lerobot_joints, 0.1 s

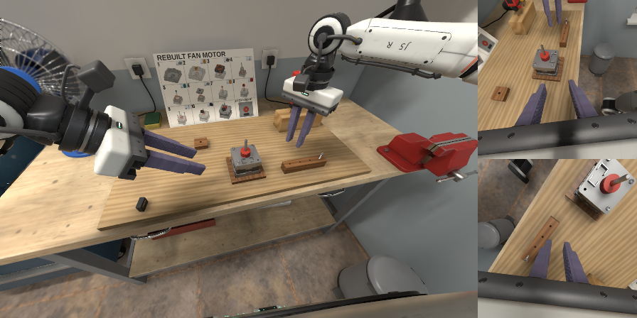R joints 111 41 -104 88 -75 90 -79, 509 -228 1019, 0 0 -100, 82 57 0, 25. L joints 63 50 -44 129 -91 75 4, 408 60 1070, 27 -66 -71, -93 -38 0, 47. Torso joints 361. Base. Camera 150 -10 1331, 69 -9 -72, -12 -99 0
{"right_j1.pos": 110.8, "right_j2.pos": 40.6, "right_j3.pos": -103.9, "right_j4.pos": 87.8, "right_j5.pos": -74.5, "right_j6.pos": 90.5, "right_j7.pos": -79.4, "right_grip.pos": 19, "left_j1.pos": 62.8, "left_j2.pos": 50.5, "left_j3.pos": -43.5, "left_j4.pos": 129.3, "left_j5.pos": -91.3, "left_j6.pos": 74.7, "left_j7.pos": 4.0, "left_grip.pos": 37, "t1.pos": 360.9, "forward.pos": 0.0, "left.pos": 0.0, "turn_left.pos": 0.0}

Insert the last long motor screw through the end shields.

{"right_j1.pos": 111.0, "right_j2.pos": 48.4, "right_j3.pos": -104.8, "right_j4.pos": 90.6, "right_j5.pos": -76.4, "right_j6.pos": 90.9, "right_j7.pos": -77.4, "right_grip.pos": 19, "left_j1.pos": 62.9, "left_j2.pos": 50.4, "left_j3.pos": -43.6, "left_j4.pos": 129.4, "left_j5.pos": -91.4, "left_j6.pos": 74.8, "left_j7.pos": 4.1, "left_grip.pos": 37, "t1.pos": 360.9, "forward.pos": -0.1, "left.pos": 0.0, "turn_left.pos": 0.0}
